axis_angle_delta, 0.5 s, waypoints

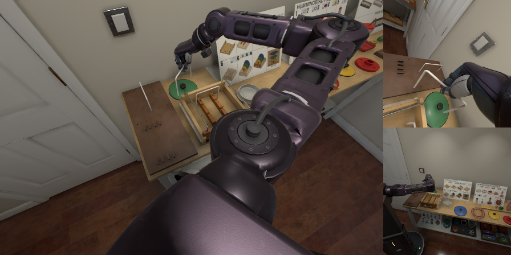R 388 -446 238, 7 3 -100, 97 25 8, 0, tips 13 35 105, 18 43 105, 3 42 105, -11 38 102, -23 44 92. Base. Head -56 59. Camera 88 -60 620, 29 -42 -86, -83 -56 0

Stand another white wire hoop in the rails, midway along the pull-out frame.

position: -10.1 -3.7 -1.4; rotation: 0.03 0.04 -1.00 30.9; thumb: 0.1 0.6 -0.3; index: 0.0 -0.4 -0.2; middle: 0.0 -0.1 0.0; ring: 0.0 -0.1 0.0; little: 0.0 0.0 -0.1
base: 0.0 0.0 0.0
